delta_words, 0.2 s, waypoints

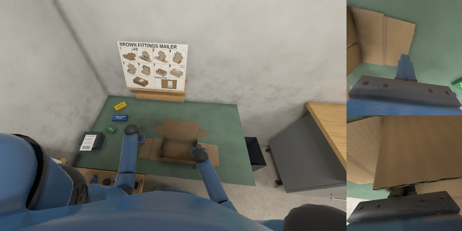R 163 890 340, 6 83 55, -99 0 11, 7. L -222 848 357, 2 100 8, -99 1 11, 0. Base. Head 8 55. Camera 915, 0 82 57, 100 0 0

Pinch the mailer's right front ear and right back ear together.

R right 1 down 5 near 3 tipaway 0 close 7 L left 25 down 19 away 2 tipnear 5 tipleft 1 B500500500 E500500
